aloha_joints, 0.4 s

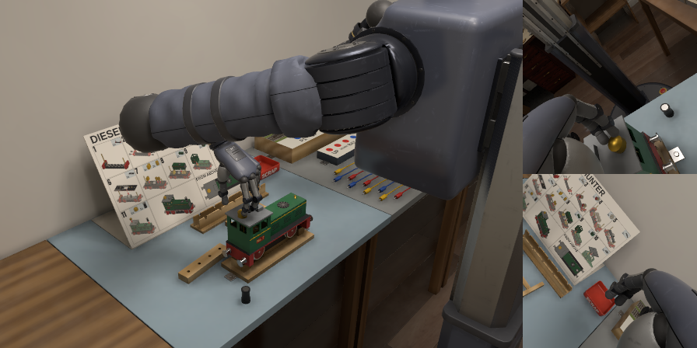R joints 52 85 -57 130 67 -55 31, 439 -301 333, 0 0 -100, 94 34 0, 78, tips 15 0 124, 24 93 126, 7 93 126, -10 40 66, -21 39 59. L joints 72 21 -97 80 108 -92 -120, 417 78 173, 0 0 -100, 100 3 0, 47, tips 17 -11 125, 24 -74 126, 6 -73 125, -10 -40 66, -22 -39 59. Torso joints 820. Base. Camera -257 766 774, 58 -66 -48, -75 -66 0
[1.250, 0.358, -1.695, 1.395, 1.885, -1.602, -2.088, 0.49, 0.017, -0.011, 0.125, 0.024, -0.074, 0.126, 0.006, -0.073, 0.125, -0.010, -0.040, 0.066, -0.022, -0.039, 0.059, 0.901, 1.487, -0.994, 2.277, 1.164, -0.959, 0.533, 0.81, 0.015, 0.000, 0.124, 0.024, 0.093, 0.126, 0.007, 0.093, 0.126, -0.010, 0.040, 0.066, -0.021, 0.039, 0.059, 0.820, 0.000, 0.000, 0.000]

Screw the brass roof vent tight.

[1.236, 0.349, -1.699, 1.372, 1.870, -1.592, -2.102, 0.36, 0.015, -0.024, 0.124, 0.024, -0.072, 0.126, 0.006, -0.071, 0.125, -0.010, -0.040, 0.066, -0.021, -0.040, 0.059, 0.901, 1.484, -0.994, 2.272, 1.165, -0.959, 0.530, 0.81, 0.015, 0.000, 0.124, 0.024, 0.093, 0.126, 0.007, 0.093, 0.126, -0.010, 0.040, 0.065, -0.021, 0.039, 0.059, 0.819, 0.000, 0.000, 0.000]
